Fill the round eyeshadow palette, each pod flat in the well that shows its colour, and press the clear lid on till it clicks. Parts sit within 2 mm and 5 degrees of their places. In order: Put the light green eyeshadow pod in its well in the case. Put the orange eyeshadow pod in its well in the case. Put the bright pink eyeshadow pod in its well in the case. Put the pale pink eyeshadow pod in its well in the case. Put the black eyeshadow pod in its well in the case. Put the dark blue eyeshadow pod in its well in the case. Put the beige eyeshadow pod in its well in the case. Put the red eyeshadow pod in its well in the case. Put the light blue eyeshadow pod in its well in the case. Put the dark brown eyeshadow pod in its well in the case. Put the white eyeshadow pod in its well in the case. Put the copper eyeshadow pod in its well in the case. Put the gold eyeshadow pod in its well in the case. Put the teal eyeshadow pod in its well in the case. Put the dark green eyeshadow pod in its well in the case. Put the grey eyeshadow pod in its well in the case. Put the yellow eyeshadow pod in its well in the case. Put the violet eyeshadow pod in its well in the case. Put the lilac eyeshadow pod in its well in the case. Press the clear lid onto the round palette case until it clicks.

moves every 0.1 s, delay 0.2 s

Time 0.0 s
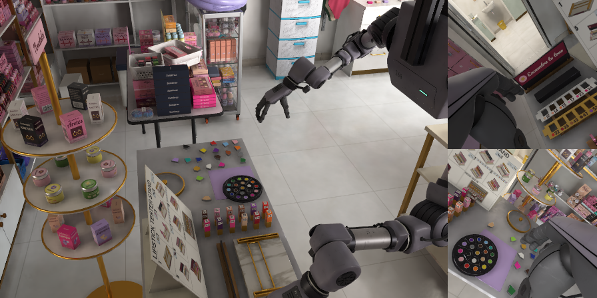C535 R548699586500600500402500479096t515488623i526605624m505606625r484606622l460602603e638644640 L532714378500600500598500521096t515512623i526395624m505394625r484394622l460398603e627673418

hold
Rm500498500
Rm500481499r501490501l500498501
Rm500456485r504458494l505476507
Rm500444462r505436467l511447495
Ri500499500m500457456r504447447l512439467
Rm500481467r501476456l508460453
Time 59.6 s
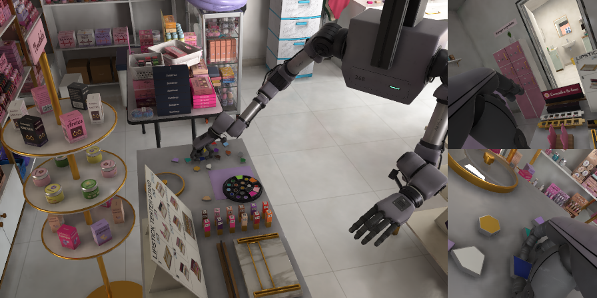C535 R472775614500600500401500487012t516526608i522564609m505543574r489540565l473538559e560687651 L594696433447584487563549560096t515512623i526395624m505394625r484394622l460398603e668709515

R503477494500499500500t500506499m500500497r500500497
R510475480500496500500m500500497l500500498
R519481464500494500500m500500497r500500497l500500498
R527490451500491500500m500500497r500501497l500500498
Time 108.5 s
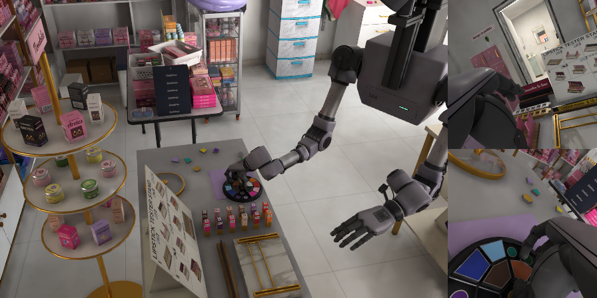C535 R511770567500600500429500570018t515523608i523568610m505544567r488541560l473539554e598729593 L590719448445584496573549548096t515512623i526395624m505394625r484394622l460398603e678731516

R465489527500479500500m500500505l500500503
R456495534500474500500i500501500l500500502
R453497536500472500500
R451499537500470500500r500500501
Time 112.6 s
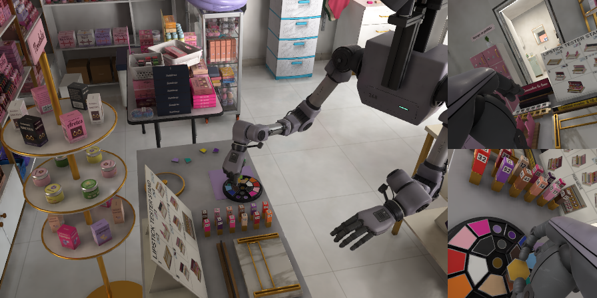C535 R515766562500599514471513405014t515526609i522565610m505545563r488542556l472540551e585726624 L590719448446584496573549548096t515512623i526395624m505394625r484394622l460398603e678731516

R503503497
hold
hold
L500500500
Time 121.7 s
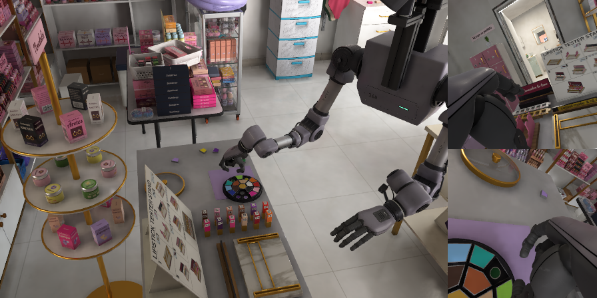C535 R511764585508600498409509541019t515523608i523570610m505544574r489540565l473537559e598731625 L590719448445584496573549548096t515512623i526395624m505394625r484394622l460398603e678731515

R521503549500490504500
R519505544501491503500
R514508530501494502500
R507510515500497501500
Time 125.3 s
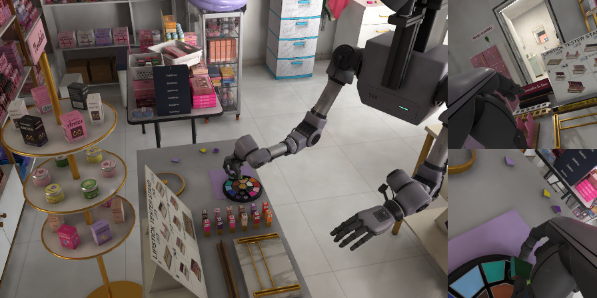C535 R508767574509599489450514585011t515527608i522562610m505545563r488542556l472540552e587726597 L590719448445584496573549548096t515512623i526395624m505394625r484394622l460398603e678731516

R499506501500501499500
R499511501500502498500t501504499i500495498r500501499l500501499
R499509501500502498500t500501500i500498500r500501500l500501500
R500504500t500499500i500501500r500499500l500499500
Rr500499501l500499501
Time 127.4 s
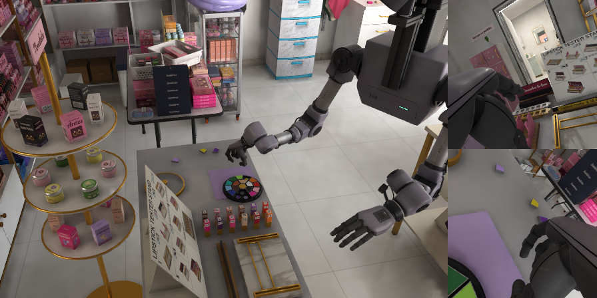C535 R515765600505600495428507569019t516523609i523569610m505544574r489540566l473537559e598728636 L590719448445584496573549548096t515512623i526395624m505394625r484394622l460398603e678731515

R513505549502484503500
R509508532501489502500
R505510519500493501500
R502508507
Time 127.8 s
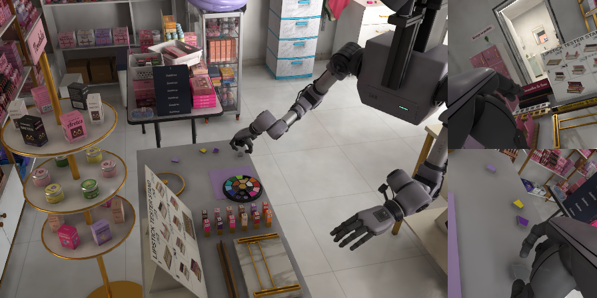C535 R520766623501600500413501549018t516523609i523569610m505544574r489540566l473537559e601710670 L590719449445584496573549548096t515512623i526395624m505394625r484394622l460398603e678731515

R501504504500499500500
R500501501
hold
hold
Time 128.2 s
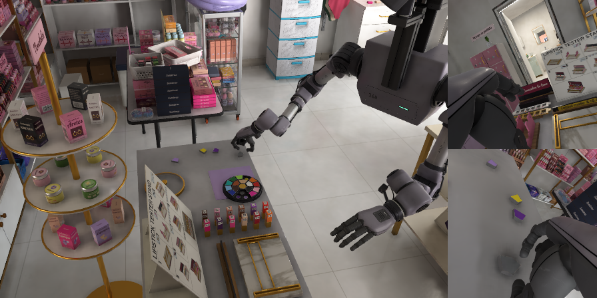C535 R521769626500600500411500545018t516523609i523569610m505544574r489540566l473537559e601708673 L590719448445584496573549548096t515512623i526395624m505394625r484394622l460398603e678731516

R494506497501500500500
R489512495
R491513494
R496511498t500502500i500498500
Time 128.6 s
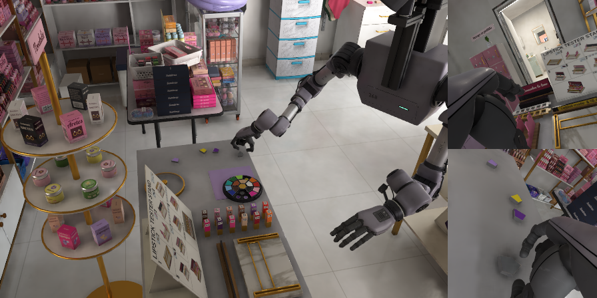C535 R519771625500600500411500545018t516523609i523569610m505544574r489540566l473537559e601712669 L590719448446584496573549548096t515512623i526395624m505394625r484394622l460398603e678731516

R500508500t500505500i500494500
hold
R500501500i500494500
Rt500500499
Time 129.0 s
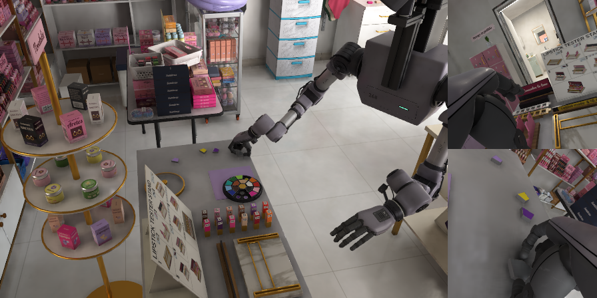C535 R518775624500600500411500545013t516526609i523565610m505544574r489540566l473537559e603715665 L590719448445584496573549548096t515512623i526395624m505394625r484394622l460398603e678731516

Rt500499499i500497498
Rt501502498i500496497m500500497r500500497l500500498
R500498499t501505498i500496497
R500489498500499500500t501506498i500495498m500500497r500500497l500500497
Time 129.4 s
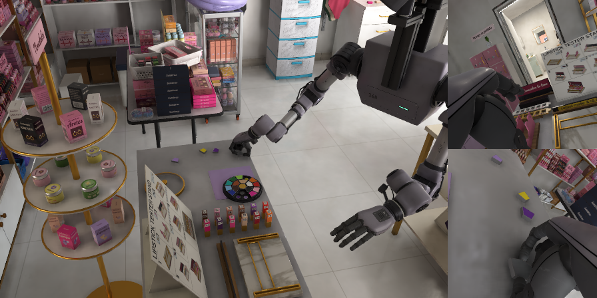C535 R518775624500600500411500545013t515525608i522563610m505544574r489540566l473537559e603715665 L590719448445584496573549548096t515512623i526395624m505394625r484394622l460398603e678731516

R500479495500496500500t500506499m500500497r500500497
R499476482501486500500i499494498m500500497r500500497l500500498
R498479466502475500500m500500497l500500498
R498488452502467499500m500500497r500501497l500500498
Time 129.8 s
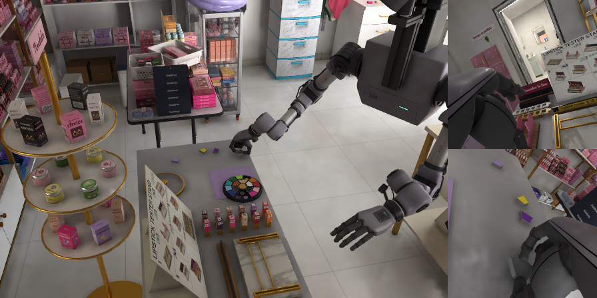C535 R518769623500600501409500541011t515527608i522562609m505544570r489540562l473537556e600712668 L590719448445584496573549548096t515512623i526395624m505394625r484394622l460398603e678731516

R499496447503463498500
R498499446503461498500m500500497r500501497l500501498
R498500445502460498500
R498500445502461497500m500500497r500501498l500501498
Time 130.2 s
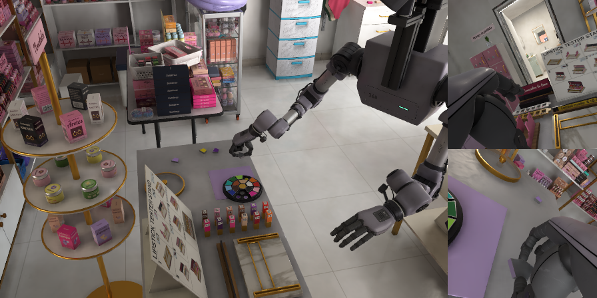C535 R517764602501600505400501492011t515527608i522562609m505544566r488541558l473537554e601720657 L590719448446584496573549548096t515512623i526395624m505394625r484394622l460398603e678731516

R498500445502461497500
R498500444502460496500
R498500444502460496500t502506498m500501499r500501499l500501499
R498501447502462495500
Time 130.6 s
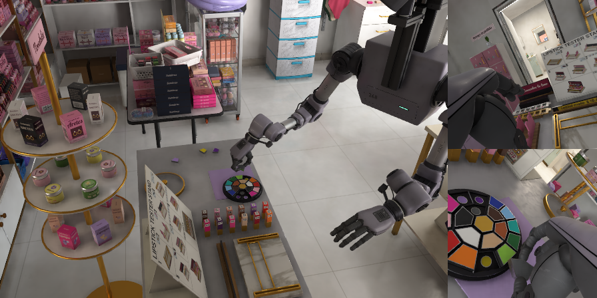C535 R517765579500600510422506438011t515527608i522562609m505544563r488542556l473539552e596727638 L590719448446584496573549548096t515512623i526395624m505394625r484394622l460398603e678731516

R499502450502465495500
R500504463501474497500
R500507478500484498500
R501506491500492499500
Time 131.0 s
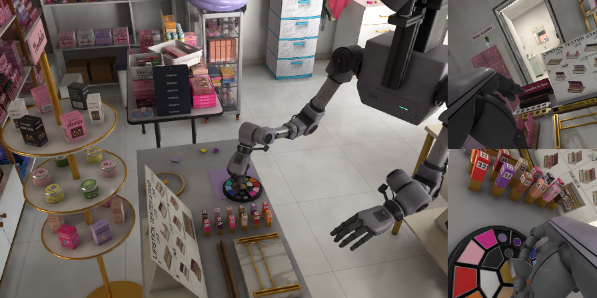C535 R516765557501599513464513407011t515527608i522562609m505545563r488543555l472539551e588728616 L590719448446584496573550548096t515512623i526395624m505394625r484394622l460398603e678731516

R500503497t501505498i500495498l500501500
Rt501504499i500496499
Rt501502499i500498499m500500502r500500502l500500501
R500500500m500500503r500499503l500499502
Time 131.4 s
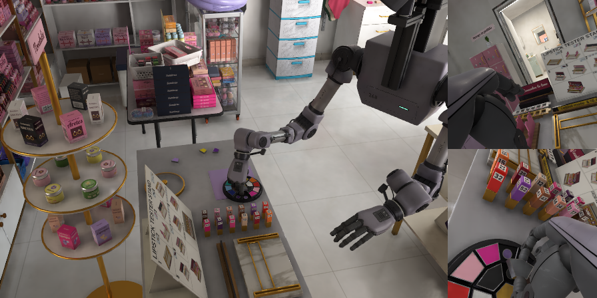C535 R516767553501599514475513404011t515527608i522562609m505545562r488543555l472540551e587727613 L590719448445584496573550548096t515512623i526395624m505394625r484394622l460398603e678731516

Rm500499504r500499503
R500501500t500502499r500499502l500499502
R500506500501505499500
R499511501501509499500i500498499r500500501
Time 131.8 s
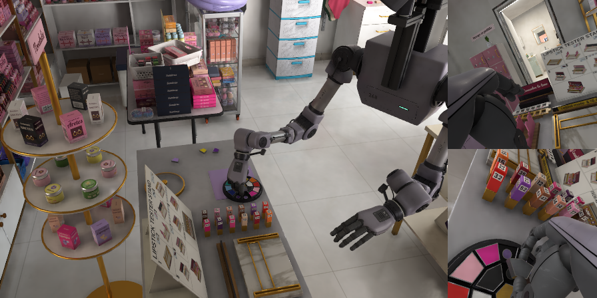C535 R516767553501599513474513404011t516527608i522563610m505544566r488542558l472539553e587728613 L590719448445584496573549548096t515512623i526395624m505394625r484394622l460398603e678731516

R499509500501506500500t500501500i500499500r500501500
R500505500t500499500i500501500m500500499r500500499l500500499
Rr500500499
Rt500499500i500501500
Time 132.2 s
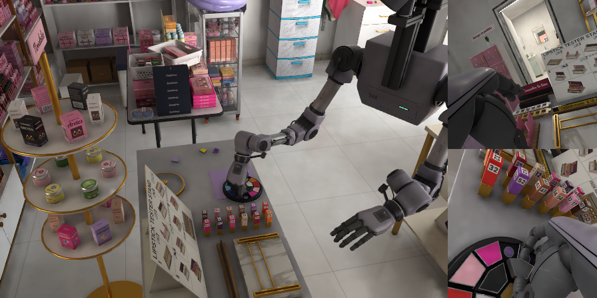C535 R516771553503599515467515407011t515527608i522563610m505544567r488542559l473539554e588728612 L590719448446584496573549548096t515512623i526395624m505394625r484394622l460398603e678731516

Rt500498500i500501500
Rt500497500i500502500
hold
Rt501500500i500503500m500500503r500499503l500500502
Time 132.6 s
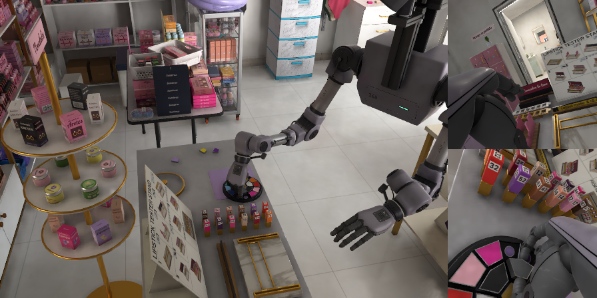C535 R516771553502599515467515407015t515524608i523565610m505544566r488542558l473539553e588728612 L590719448445584496573549548096t515512623i526395624m505394625r484394622l460398603e678731516

R499498501t501500500i500503500m500500506r500499505l500499504
R498490504500501500500i500503500m500500506r500499505l500499505
R495482510499502501500m500500505r500499505l500499504
R487484525499505501500t499500500m500500503
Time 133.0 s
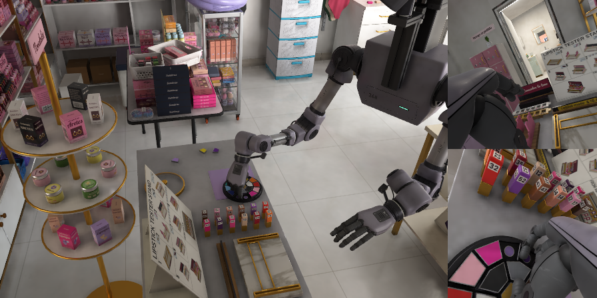C535 R516769554502599515466515407017t516524608i523568610m505544571r489541563l473538557e588728613 L590719448445584496573549548096t515512623i526395624m505394625r484394622l460398603e678731516

R479491539498508501500l500500502
R474496548498510501500l500500501
R473499552497511501500
R472500553497511502500
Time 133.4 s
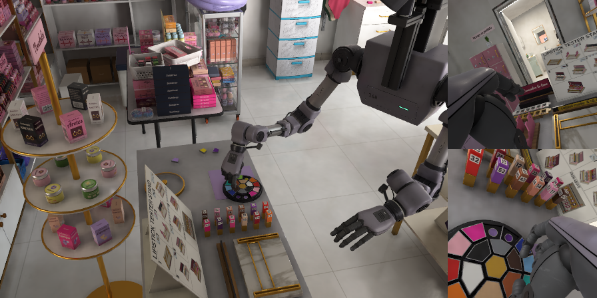C535 R506764571502599512455511412018t515524608i523569610m505543574r489540566l473538559e582724629 L590719449445584496573549548096t515512623i526395624m505394625r484394622l460398603e678731515

R472500554497511502500
R472500553497511502500
R472500553497511501500
R472500553498511501500
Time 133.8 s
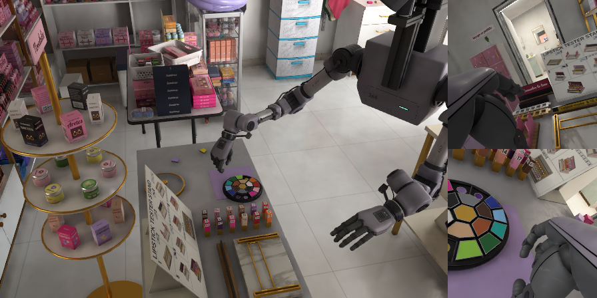C535 R495764591501600508442507419018t515524608i523569610m505543574r489540566l473538559e576712651 L590719449445584496573549548096t515512623i526395624m505394625r484394622l460398603e678731515

R472500553498511501500
R472500553497511502500
R472500553497511502500
R473502551498511501500
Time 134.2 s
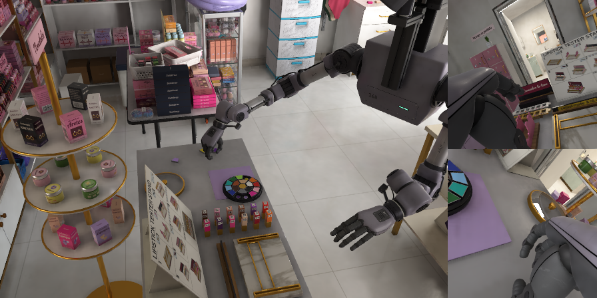C535 R483764614501600503430503429018t515524608i523569610m505543574r489540566l473538559e571699663 L590719448445584496573550548096t515512623i526395624m505394625r484394622l460398603e678731515

R476505546498510501500
R483509531499507501500
R491511517500504500500
R497509507500502500500
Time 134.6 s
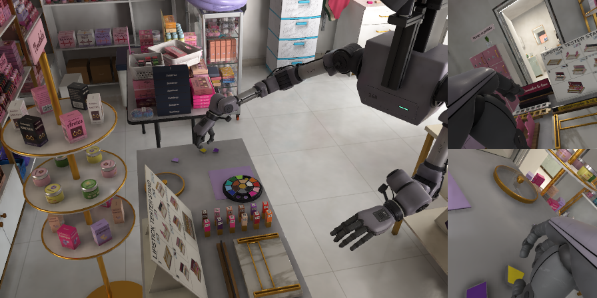C535 R473767633500600500420500440018t515524608i523569610m505543574r489540566l473538559e567694664 L590719449445584496573549548096t515512623i526395624m505394625r484394622l460398603e678731516

R499504503
hold
hold
hold
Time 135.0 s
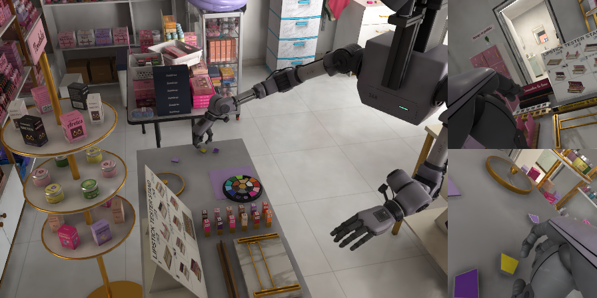C535 R472769634500600500419500441018t515524608i523569610m505543574r489540566l473538559e567696662 L590719449445584496573549548096t515512623i526395624m505394625r484394622l460398603e678731516

R500506493
R500511487500499500500
R500513488
R500512495t500501500i500498499
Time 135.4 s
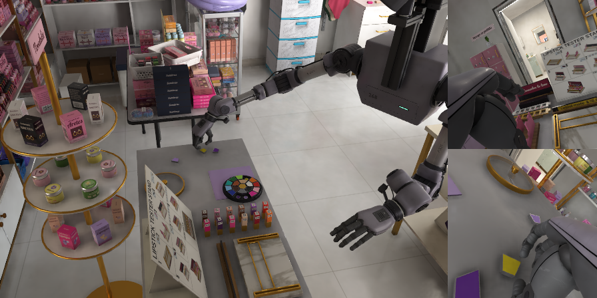C535 R472771632500600500420500440018t515524608i523569610m505543574r489540566l473538559e567698660 L590719448446584496573549548096t515512623i526395624m505394625r484394622l460398603e678731516

R500508500t500505500i499495499
R500504500
R500501500i499495500
Rt501500500i499496500
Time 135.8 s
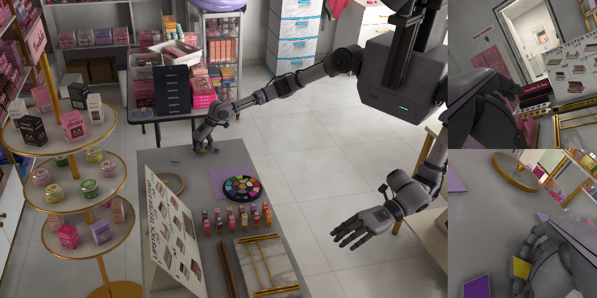C535 R472775630500600500420500440012t515527608i523565609m505543574r489540566l473538559e567701656 L590719448445584496573549548096t515512623i526395624m505394625r484394622l460398603e678731516

Rt501499500i500499500
Rt501502499i500497498m500500498r500501498l500500498
R500499500t501504498i500497498m500500497r500500497
R500488499500502500500t500504498m500500497l500500497
